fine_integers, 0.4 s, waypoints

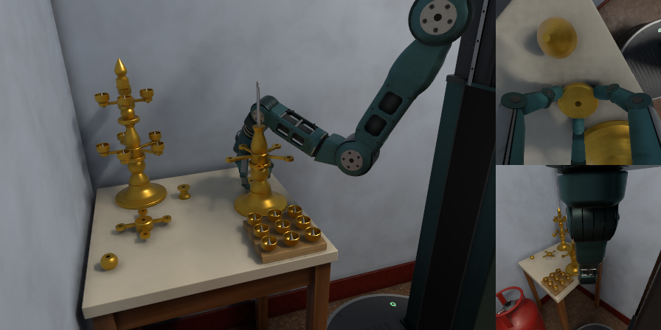R 369 -353 735, 0 0 -100, -39 92 0, 50, tips 0 -33 152, 28 16 152, -29 17 152. Base. Camera 663 656 1252, -25 -88 -41, -96 28 -3
36914,-35345,73452,6232,-30779,-45,4965,0,-3303,15162,2800,1617,15150,-2945,1700,15158,0,0,0

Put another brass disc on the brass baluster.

35860,-35340,75885,6565,-30694,-74,3498,0,-884,14115,-56,-58,13575,101,-69,13596,0,0,0
